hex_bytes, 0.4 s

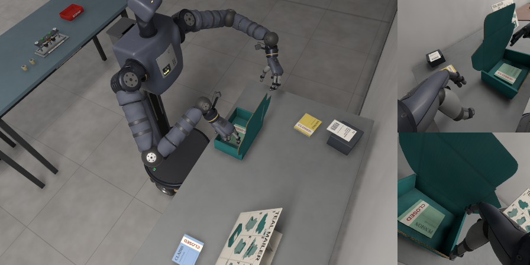R 27 1130 753, 1 100 0, 86 0 -51, 96, tips 15 -12 123, 24 106 124, 6 106 125, -10 40 66, -21 39 60. L 252 1101 1049, -36 91 -23, -55 0 83, 62, tips 15 -9 124, 24 -86 125, 6 -86 125, -10 -40 66, -21 -39 59. Base. Camera 1255, -8 82 57, 100 10 0

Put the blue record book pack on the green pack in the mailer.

3847827467FA8027CC0008008008008008008008008008008008008008008008008008008008008008005A7800800800800800800800800800800800800800800800800800800
